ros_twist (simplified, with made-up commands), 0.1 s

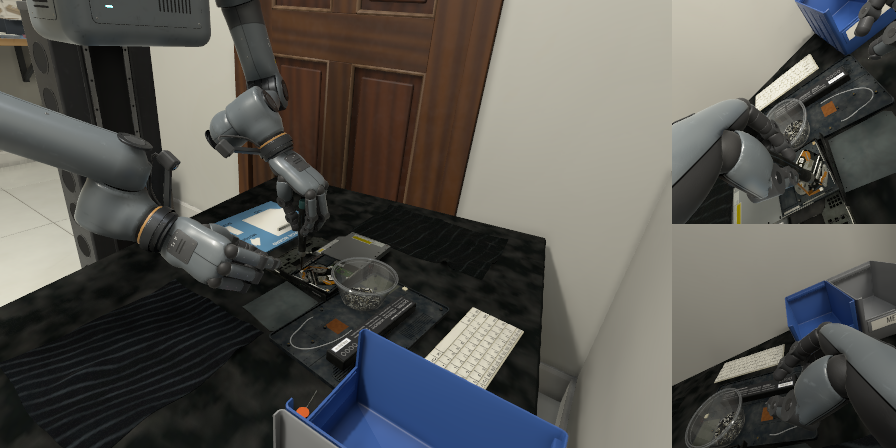R 514 -104 642, 30 81 -50, 94 -35 1, 8, tips 17 29 123, 25 64 125, 6 44 75, -13 40 67. L 452 53 623, 2 7 -100, -99 -12 -3, 8, tips 16 -34 123, 24 -57 124, 6 -59 124, -14 -43 56. Base. Camera 883 -468 960, -50 74 -44, 81 59 7

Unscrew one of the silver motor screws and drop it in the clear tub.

right_twist: {linear: {x: 0.000, y: 0.000, z: 0.000}, angular: {x: 0.00, y: 0.00, z: 0.00}}
right_gripper: {position: 0.008}
right_thumb: {thumb_x: 0.000, thumb_y: 0.000, thumb_z: 0.000}
right_index: {index_x: 0.000, index_y: 0.000, index_z: 0.000}
right_middle: {middle_x: 0.000, middle_y: 0.000, middle_z: 0.000}
right_ring: {ring_x: 0.000, ring_y: 0.000, ring_z: 0.000}
left_twist: {linear: {x: -0.004, y: 0.001, z: 0.033}, angular: {x: 0.00, y: 0.00, z: 0.00}}
left_gripper: {position: 0.000}
left_thumb: {thumb_x: 0.000, thumb_y: 0.000, thumb_z: 0.000}
left_index: {index_x: 0.000, index_y: 0.000, index_z: 0.000}
left_middle: {middle_x: 0.000, middle_y: 0.000, middle_z: 0.000}
left_ring: {ring_x: 0.000, ring_y: 0.000, ring_z: 0.000}
cmd_vel: {linear: {x: 0.000, y: 0.000}, angular: {z: 0.00}}
